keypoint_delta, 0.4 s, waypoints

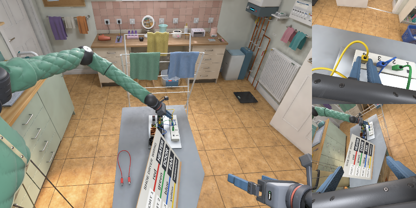R 262 478 260, -32 64 70, 94 31 14, 110. L 110 911 983, 70 72 2, 3 0 -100, 16. Base. Camera 1837, 0 63 78, 100 -1 0

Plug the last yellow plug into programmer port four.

R499499499 L499506499500500517501500485 B500500500
